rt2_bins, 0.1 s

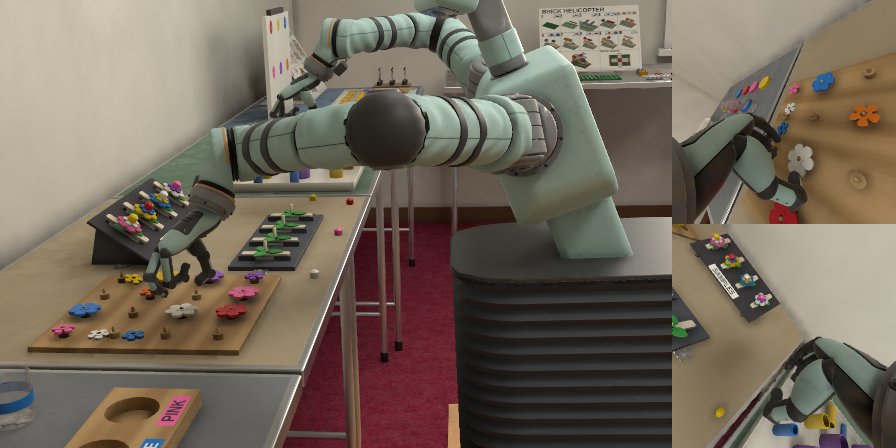R 548 -265 152, 0 0 -100, 98 18 0, 17, tips 14 18 90, 14 60 91, 6 36 62. L 588 399 44, 0 0 -100, -57 -82 0, 30, tips 13 -10 91, 13 -69 91, 5 -36 62. Base. Camera 205 1478 453, 15 -95 -28, -99 -14 -4

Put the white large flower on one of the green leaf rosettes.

0 128 128 128 128 128 128 201 128 128 128 128 128 128 128 128 128 128 128 124 128 128 128 161 128 128 128 128 128 128 128 128 128 128 128 128
